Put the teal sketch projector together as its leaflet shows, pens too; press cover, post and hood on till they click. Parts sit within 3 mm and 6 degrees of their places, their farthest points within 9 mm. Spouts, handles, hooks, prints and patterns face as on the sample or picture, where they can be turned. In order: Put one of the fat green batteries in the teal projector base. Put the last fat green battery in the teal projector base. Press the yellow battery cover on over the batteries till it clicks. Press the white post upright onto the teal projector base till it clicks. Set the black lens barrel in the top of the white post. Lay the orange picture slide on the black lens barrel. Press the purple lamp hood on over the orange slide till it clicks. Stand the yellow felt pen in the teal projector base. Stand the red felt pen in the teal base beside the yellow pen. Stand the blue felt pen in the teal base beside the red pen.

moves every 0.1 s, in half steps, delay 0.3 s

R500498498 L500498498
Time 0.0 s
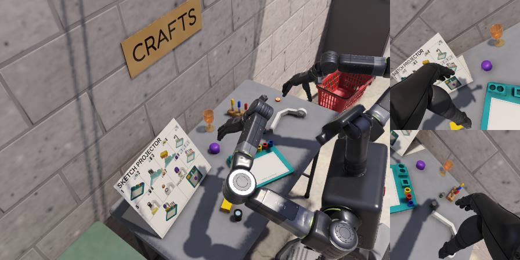C545 R593759548500600500410500543096t515488623i521606624m504606625r487607622l472604602e689713514 L518758489500600500590500457096t515512623i521394624m504394625r487393622l472396602e513725405

hold
Ri501500500r500489501l500498501
Ri502500500m501500500r500458494l502476507
Ri502500500m502500500r502437467l506446496
Rm502500500r503449447l507439468
Rr502477457l505461455
Rl501489465
Rr500500496l500500486
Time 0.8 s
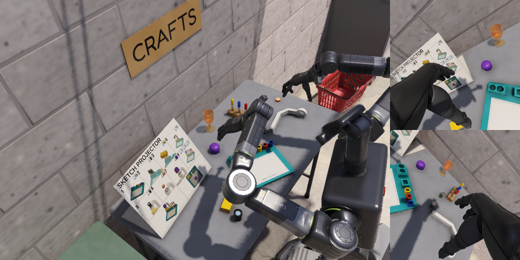C545 R593759548500600500410500543096t515488623i523605624m505606625r488550603l476562606e689713514 L518758489500600500590500457096t515512623i521394624m504394625r487393622l472396602e513725405

Ri501498501r500501495l500501493
R494502498500494500500t500506501i500491501m500494500 L501504486500502500500
R486510499500484500500t500511501i500486501m500488500 L502514466500506500500
R474522502500472500500t500511501i500488500m500488500 L502528438500510500500
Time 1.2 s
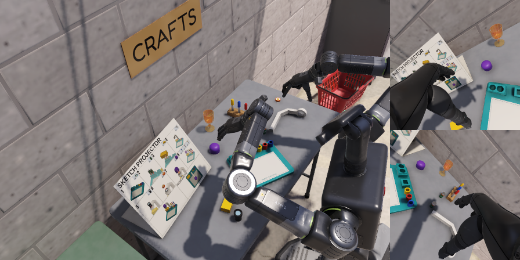C545 R593759548500600500410500543096t515488623i523606624m506606625r490539570l478538563e689713514 L518758489500600500590500457096t515512623i521394624m504394625r487393622l472396602e513725405

R462532504500460500500t500512500i500490500m500488500 L503540416500514500500
R454540505500450500500t500513500i500489500m500488500 L506548401500516500500
R450544507500442500500t500512500i500490500m500488500 L506548401500518500500
R450544507502440500500t500506500i500499500m500498500 L505540416500516498500e479524417
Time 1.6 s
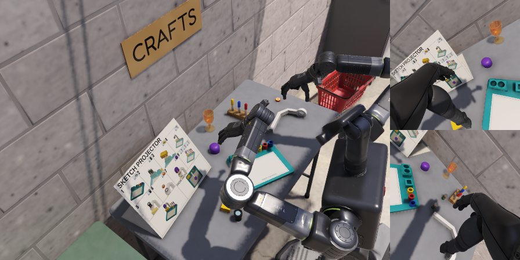C545 R589762548500600500405500530079t515499624i523591625m506594625r490540566l478539559e686719522 L518762482500600500588500453096t515512623i521394624m504394625r487393622l472396602e508729395

R450544507502440500500t501518498i500492499m500492498r500500498l501501498 L504528438500512498500e488514437
R450544507500440500500t500503500i500498500m500497500r501500500l501500500 L504516464e494510464
R450544507500440502500t500510499i500493499m500492499r500500499l501500500 L501506484
R450544507500440502500t499494501i500502500m500500501r500500501l500500501
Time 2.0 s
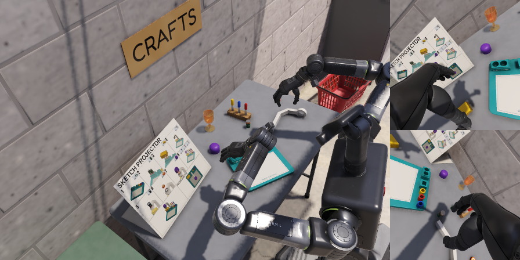C545 R580771550500600500400500492057t515511624i523582626m506584625r490540566l478539559e676733537 L519771464500600501583501444096t515512623i521394624m504394625r487393622l472396602e503734378

R450546507502440500500l500500501 L500498498
R450550507502442500500
R452558505502444500500
R458568503500450500500
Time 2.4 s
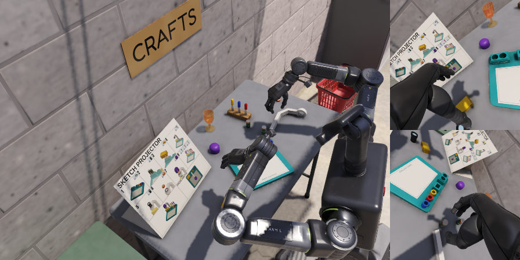C545 R570780552500600499412499452045t515518624i523578625m506578625r490540566l479539559e659752548 L519773461500600501582500442096t515512623i521394624m504394625r487393622l472396602e503735376

R464576502500458500500
R476570501502472500500
R490556501
R498532498
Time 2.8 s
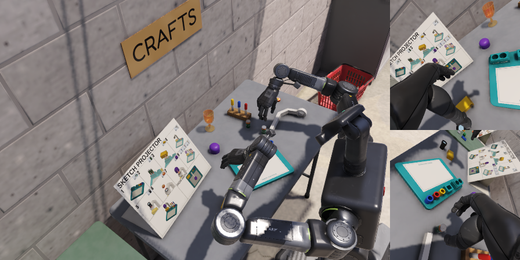C545 R560793553500600499435500424050t514514625i523579625m506579625r490540566l479539560e641767551 L519773461500600500582500442096t515512623i521394624m504394625r487393622l472396602e503735376

R502512498
hold
R500498498500500500500
hold
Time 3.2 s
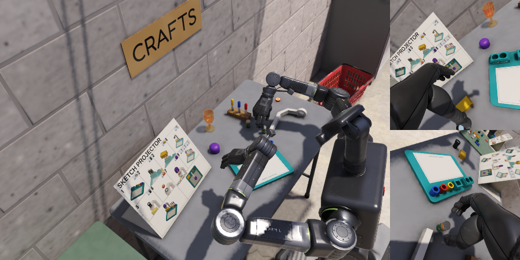C545 R558803554500600500442500418050t514514625i523579625m506579625r490540566l479539560e639770550 L519773461500600500582500442096t515512623i521394624m504394625r487393622l472396602e503735376

hold
R502496498
hold
R502494496 L502496496
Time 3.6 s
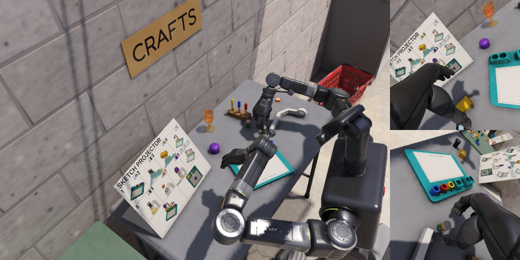C545 R558803554500600500442500418050t514514625i523579625m506579625r490540566l479539560e639771550 L519773461500600500582500442096t515512623i521394624m504394625r487393622l472396602e503735376

R502492496 L502496494
hold
L502496496
hold
R502498498
Rt501502500i500499500m500498500
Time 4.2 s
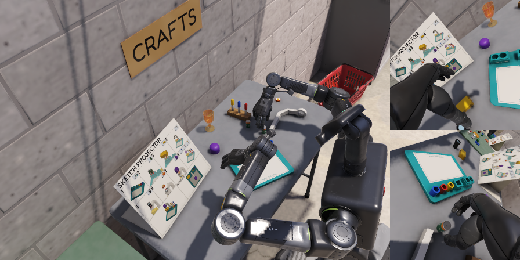C545 R558803554500600500442500418050t514514625i523579625m506579625r490540566l479539560e639770550 L519772461500600500582500442096t515512623i521394624m504394625r487393622l472396602e503735376

R500510496t501506500i500495500m500495500
R500524496
R500534496500498502500t500505500i500495500m500495500
R500534498t500505500i500496500m500495500
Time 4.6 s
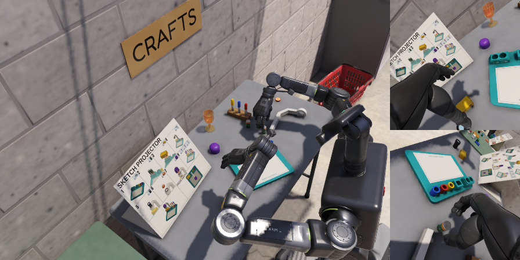C545 R558803554500600500442500419047t515516625i523578625m506577625r490540566l479539560e639770550 L519772461500600500582500442096t515512623i521394624m504394625r487393622l472396602e503735376

R500522496i500496500m500495500
Rt500505500i500496500m500495500
Rt500505500i500496500m500495500
Rt500505500i500496500m500495500
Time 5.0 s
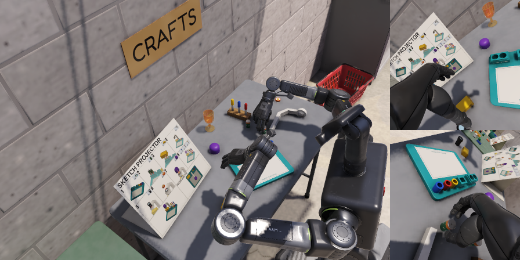C545 R558810554499600500443500418034t515522625i523572625m506571625r490540566l479539560e640772549 L519772461500600500582500442096t515512623i521394624m504394625r487393622l472396602e503735376

Rt500505500i500496500m500495500
Rt500505500i500496500m500495500
Rt500505500i500496500m500495500
Rt499500500i500496500m500497500
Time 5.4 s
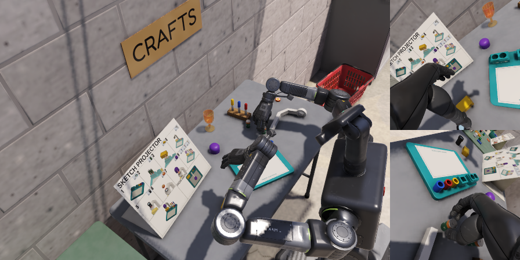C545 R558810553499600500443500418023t515528625i523567625m506565625r490540566l479539560e640772549 L519772461500600500582500442096t515512623i521394624m504394625r487393622l472396602e503735376

Ri500496500m500500499
Ri500495500
Rt500501499i500495500
Rt501508498i500499499m500497499r500500499
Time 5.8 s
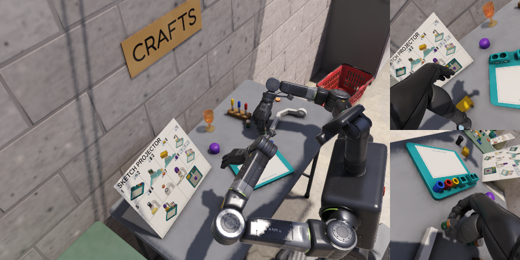C545 R558810553499600500443500418019t515528625i523562625m506562626r490540566l479539560e640772549 L519772461500600500582500442096t515512623i521394624m504394625r487393622l472396602e503735376

Rt502514497i499498499m500495499r500500497l500500498
Rt502516496i499496498m500494498l501500497
Rt501513497i499494498r500500497
R500500498i499493498m500493498r500500497l501501497
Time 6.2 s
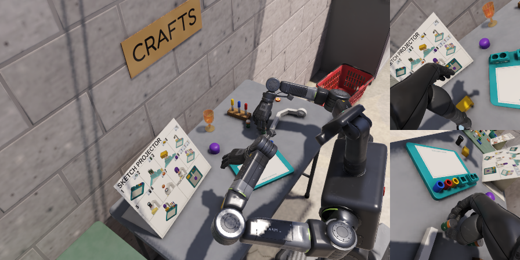C545 R558810553499600500443500418017t515530624i524562625m506562625r490540565l479539559e640772549 L519772461500600500582500442096t515512623i521394624m504394625r487393622l472396602e503735376

Rr500500497
Rr500500497l500500498
Rt501514496m500493497r500500497l500500498
Rt502516495i499493498l500500498
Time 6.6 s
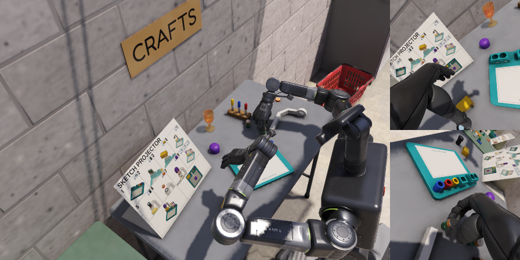C545 R558810553499600500443500418016t515531625i524561625m506562625r490540561l479540555e640772549 L519772461500600500582500442096t515512623i521394624m504394625r487393622l472396602e503735376

Rt502518494i499492497m500492496r500501497l500501498
R500492498l500501498
R500474498i498492497
R495450490t501513496i498494498m499493497r499501499l500501499
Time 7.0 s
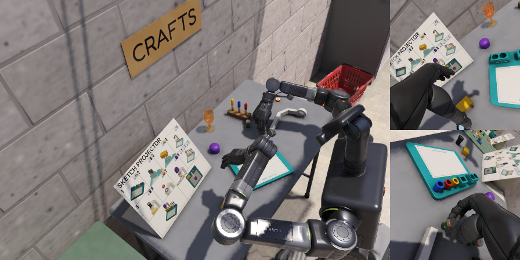C545 R558810553499600500443500418015t515531625i524561625m506561625r490540558l479540553e640772549 L519772461500600500582500442096t515512623i521394624m504394625r487393622l472396602e503735376

R482430473500496500500t501512497m499494498
R467420454500490500500r500501499l500501499
R454418439500486500500r500502499
R446420429500484500500t501513496m500493497e422494501
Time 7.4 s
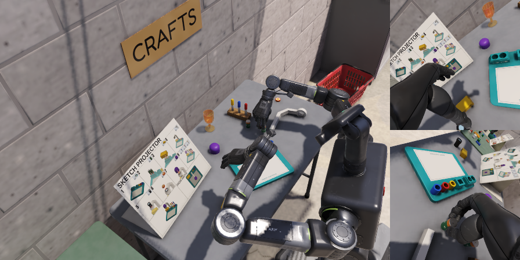C545 R556802552499600500443499418016t515531624i524561625m506562625r490542557l478541551e638771550 L519772461500600500582500442096t515512623i521394624m504394625r487393622l472396602e503735376

R441422421500484500500t501515495i499493498e414490497
R441424419500484500500t501517495i499492498m500492497e407486494
R441426419500484500500i499492497
R441430419500482500500t501517495
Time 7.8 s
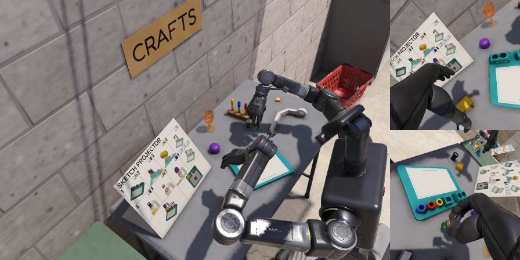C545 R546787539499600500452499412016t515531625i524561625m506561625r490543556l478542551e623770550 L519772461500600500582500442096t515512623i521394624m504394625r487393622l472396602e503735376

R439436418500482500500m500491496e406470478
R441454421500484500500e423464479
R450488431500486502500e441482480
R459528444500488502500t501515495m500492497e461508482
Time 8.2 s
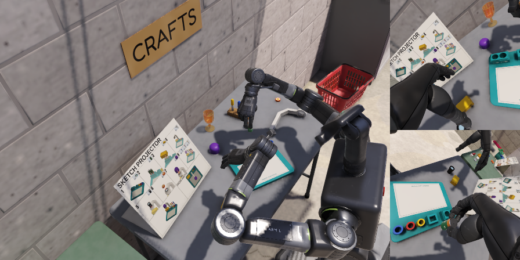C545 R534774523500600500463500407015t515531625i524561625m506561625r490543556l478542551e604766547 L519772461500600500582500442096t515512623i521394624m504394625r487393622l472396602e503735376

R471564460500492502500t501512497i499494499m500494498
R482582473500494500500
R491588485
R496578492m499493497
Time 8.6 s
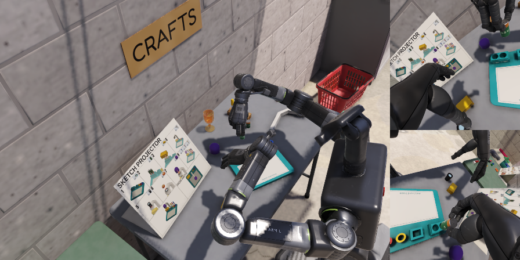C545 R525777512499600500471500404016t515531625i524561625m507562625r490543556l478542551e595766544 L519772461500600500582500442096t515512623i521394624m504394625r487393622l472396602e503735376

R500558496
R502534498
R502516498
R502506498
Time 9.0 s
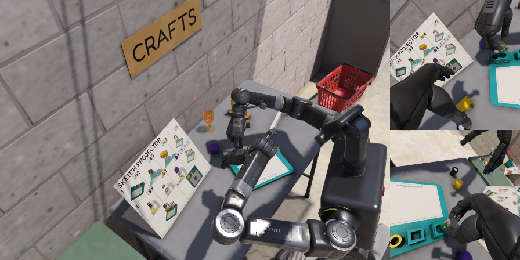C545 R524793510500600500472500404016t515531625i524561626m506561625r490543556l478542551e597774542 L519772461500600500582500442096t515512623i521394624m504394625r487393622l472396602e503735376

hold
hold
hold
R498500500498500500500
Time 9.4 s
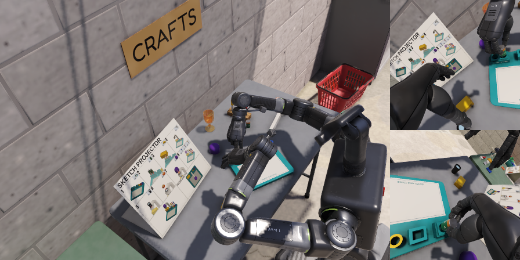C545 R524796510499600500472500404016t515531625i524561626m506561625r490543556l478542551e598775542 L519772461500600500582500442096t515512623i521394624m504394625r487393622l472396602e503735376

R498504502496500498500
R498508502
R500512500
R500516498
R502518498
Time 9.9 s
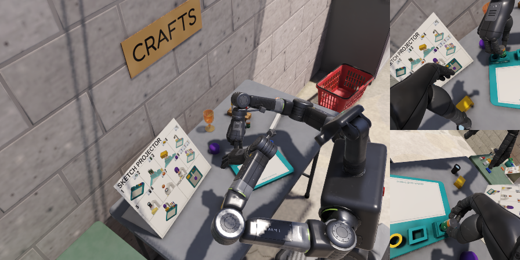C545 R523797511500600498472498404016t515531625i524561626m506561625r490543556l478542551e598776542 L519772461500600500582500442096t515512623i521394624m504394625r487393622l472396602e503735376

R502522498
R502526498
R500526498
R500522498
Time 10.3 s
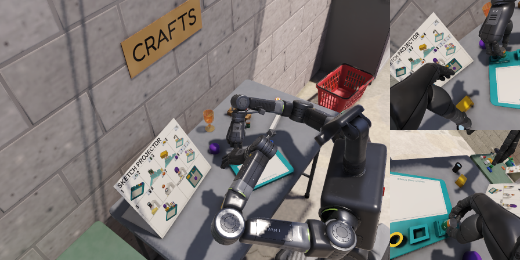C545 R523801511500600498472498404016t515531625i524561626m506561625r490543556l478542551e599777542 L519772461500600500582500442096t515512623i521394624m504394625r487393622l472396602e503735376

R500512498
R502504498
hold
hold
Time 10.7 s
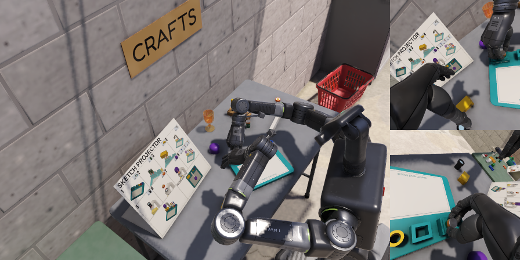C545 R523806511500600498472498404016t515531625i524561626m506561625r490543556l478542551e599780541 L519772461500600500582500442096t515512623i521394624m504394625r487393622l472396602e503735376

Rt501506499i499497499m500497499
Rt501500500i500500501m500499500
Rt500499500i500501500m500501500
Rt500499500i500502500m500502500
Rt500498500i500502500m500503500
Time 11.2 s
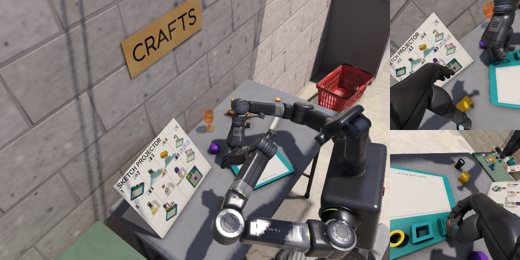C545 R523806511500600498472498404017t515530625i524561626m506561625r490543556l478542551e600780541 L519772461500600500582500442096t515512623i521394624m504394625r487393622l472396602e503735376

Rt500498500i500503500m500503500
Rt500497500i500504500m500504500r500498504l500499503
Rt500498499r500499503
Rt500499499r500498507l501498506
Rr500500504l500499503
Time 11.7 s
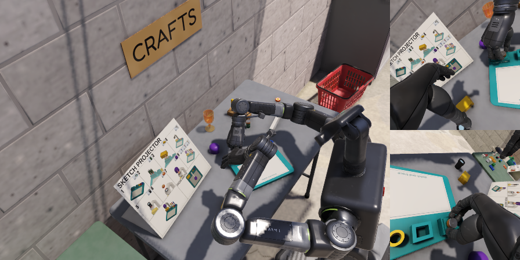C545 R523806511500600498472498404023t515527625i524565626m506565625r490543556l478542551e600780541 L519772461500600500582500442096t515512623i521394624m504394625r487393622l472396602e503735376

Rm501500500r500500504
Rr500500502l500500502
Rr500500502
hold
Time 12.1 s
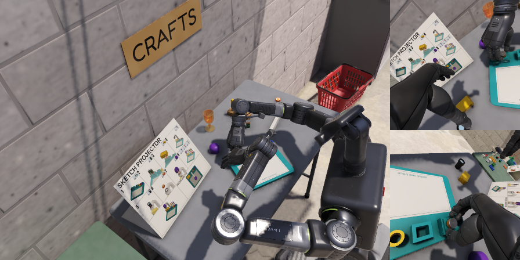C545 R523806511500600498472498404027t515526624i524567626m506567625r490541562l478540556e600780541 L519772461500600500582500442096t515512623i521394624m504394625r487393622l472396602e503735376

Rr500499501l501500502
R500494498t500498500i500503499m500503500r500499501
R500478498t500492500i500508499m500508500r500499501
R502458500t500489500i500512500m500512500l500499501
R505438510500502500500e495468508
R510424525500506500500
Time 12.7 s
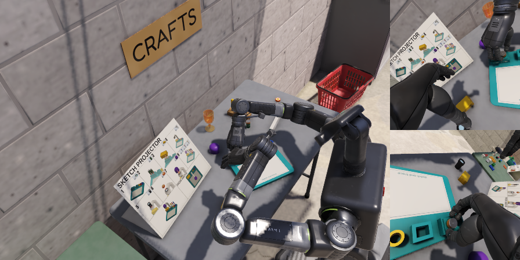C545 R523806511500600498472498404029t515525624i524569625m507569625r490540565l479540559e599779541 L519772461500600500582500442096t515512623i521394624m504394625r487393622l472396602e503735376

R517426555500510500500t500498500
R527440580502514500500
R532458602502518500500
R533470608502518500500
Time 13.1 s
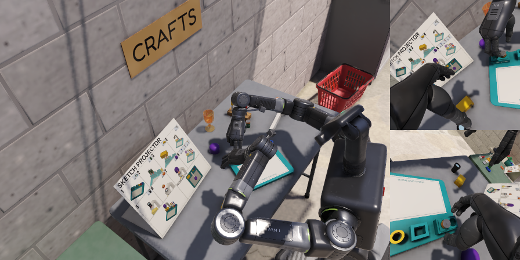C545 R524793514500600498470498405050t515515624i524579626m507580625r490540566l478539560e600772544 L519772461500600500582500442096t515512623i521394624m504394625r487393622l472396602e503735376

R533478610502518500500
R533484608502520500500
R533492608502520500500e527476512
R533504606502518500500
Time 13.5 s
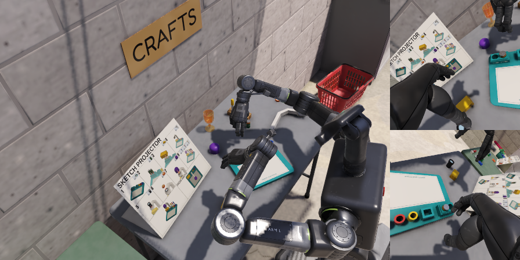C545 R530786535500600499459499409051t515514624i524580626m507580625r490540566l478539560e606768548 L519772461500600500582500442096t515512623i521394624m504394625r487393622l472396602e503735376

R530526592502516500500
R525548577502514500500
R517566553502510500500
R510570529
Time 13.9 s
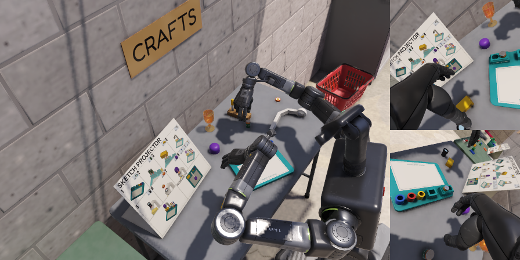C545 R537786557500600499447499415051t515514624i524580626m507580625r490540566l478539560e611764550 L519772461500600500582500442096t515512623i521394624m504394625r487393622l472396602e503735376

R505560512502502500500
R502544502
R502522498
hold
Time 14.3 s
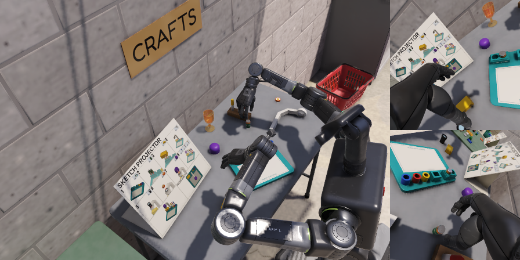C545 R539799567500600499443499418051t515514624i524580626m507580625r490540566l478539560e613768549 L519772461500600500582500442096t515512623i521394624m504394625r487393622l472396602e503735376

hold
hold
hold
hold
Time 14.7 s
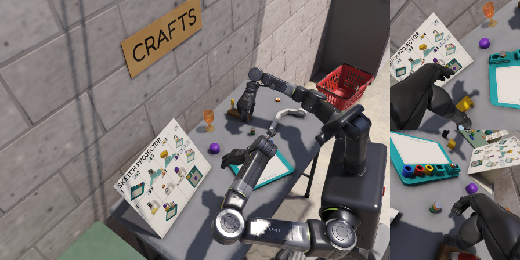C545 R540803567500600500442500418051t515514624i524580626m507580625r490540566l478539560e614770549 L519772461500600500582500442096t515512623i521394624m504394625r487393622l472396602e503735376

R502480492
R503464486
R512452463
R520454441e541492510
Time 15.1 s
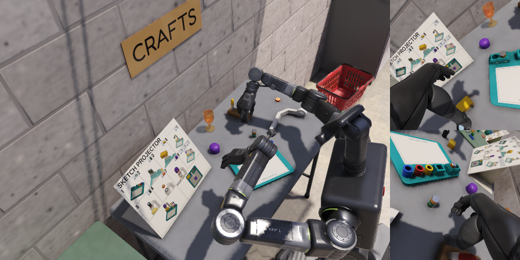C545 R540802567500600500442500418051t515514624i524580626m507580625r490540566l478539560e614769549 L519772461500600500582500442096t515512623i521394624m504394625r487393622l472396602e503735376

R526468426
R524486426
R519518443
R512540461
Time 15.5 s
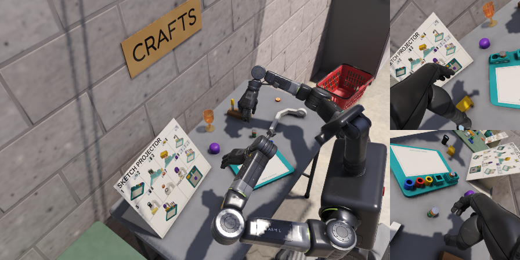C545 R543794557500600501442500418051t515514624i524580626m507580625r490540566l478539560e621768551 L519772461500600500582500442096t515512623i521394624m504394625r487393622l472396602e503735376

R507546480
R503534490
R502518496
R502506498
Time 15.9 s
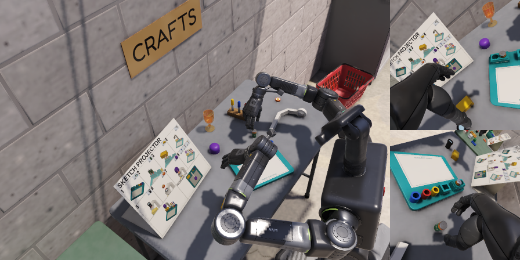C545 R545801549500600500442500418051t515514624i524580626m507580625r490540566l478539560e628771551 L519772461500600500582500442096t515512623i521394624m504394625r487393622l472396602e503735376

hold
hold
R498512498t500503500i500497500m500497500
R496526498t500505500i500495500m500495500
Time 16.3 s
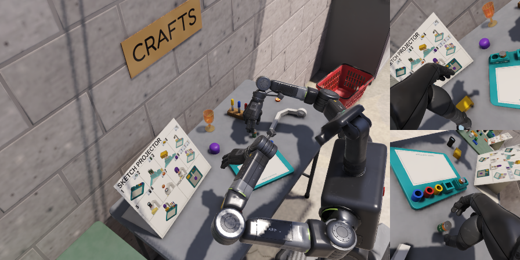C545 R545803549500600500442500418051t515514624i524580626m507580625r490540566l478539560e628772550 L519772461500600500582500442096t515512623i521394624m504394625r487393622l472396602e503735376

R498534496t500505500i500494500m500495500
R500528498t500504500i500494500m500495500
R500516498t500504500i500494500m500495500
Ri500494500m500495500
Rt500503500i500494500m500495500
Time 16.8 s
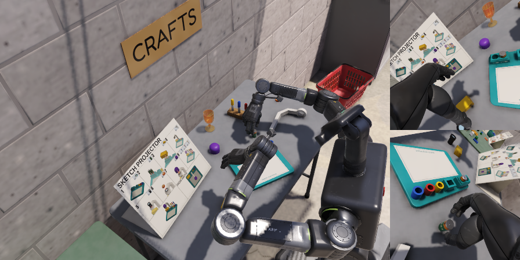C545 R545809549500600500442500418041t515519624i524574626m507575625r490540566l478539560e628774550 L519772461500600500582500442096t515512623i521394624m504394625r487393622l472396602e503735376

R502498496t500504500i500493500m500495500
Ri500493500m500495500
Rt500504500i500493500m500495500
Rt500504500i499493499m500495500
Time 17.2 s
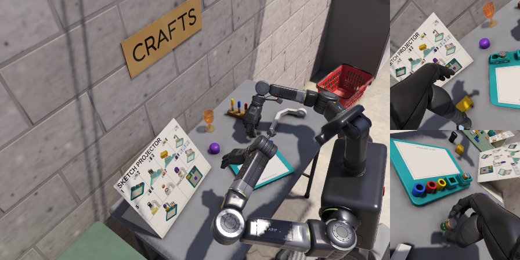C545 R545810549500600500442500418030t515522624i524567626m507569625r490540566l478539560e628774550 L519772461500600500582500442096t515512623i521394624m504394625r487393622l472396602e503735376

Rt499504500i499493499m500495500
Rt500499500i500498500m500495500
Rm500495500
Rm500495500
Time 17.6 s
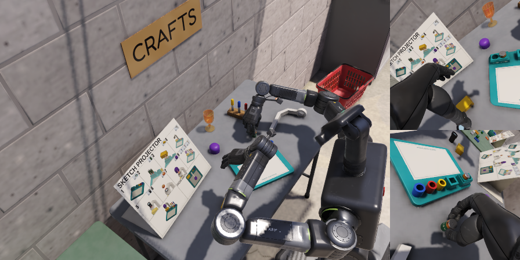C545 R545810548500600500442500418020t515526624i524559626m507562625r490540566l478539560e629774550 L519772461500600500582500442096t515512623i521394624m504394625r487393622l472396602e503735376

Rt500501500m500497500
Rt500509498i499495498m499498498l500500499
R500486498t501514497i498493497m499497497r500500497l501500497
R500466498t501516496i498493497m499495497
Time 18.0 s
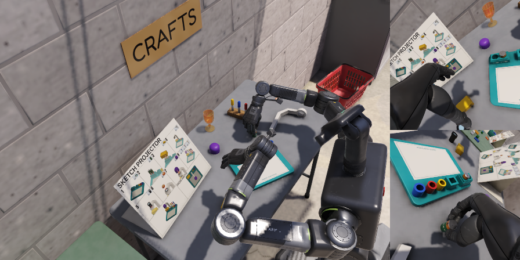C545 R545810549500600500442500418019t515524625i524558626m507557626r490540566l478539560e629774550 L519772461500600500582500442096t515512623i521394624m504394625r487393622l472396602e503735376

R491440485500496500500t501514497i499493498m500495498r500500497l501501497
R480420465500488500500t501513497r500500497l501501497
R464410442500480500500
R453410427500476500500t501512497r500500497l500500498e422476495
